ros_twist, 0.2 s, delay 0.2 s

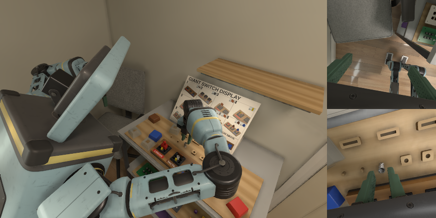R 546 -229 63, 0 0 -100, 0 -100 0, 25. L 383 309 122, 0 0 -100, 0 -100 0, 110. Base. Camera 58 -479 658, 61 52 -60, 67 -74 5

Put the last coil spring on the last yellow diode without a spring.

right_twist: {linear: {x: 0.001, y: 0.001, z: -0.042}, angular: {x: 0.00, y: 0.00, z: 0.00}}
right_gripper: {position: 0.025}
left_twist: {linear: {x: 0.000, y: 0.000, z: 0.000}, angular: {x: 0.00, y: 0.00, z: 0.00}}
left_gripper: {position: 0.110}
cmd_vel: {linear: {x: 0.000, y: 0.000}, angular: {z: 0.00}}
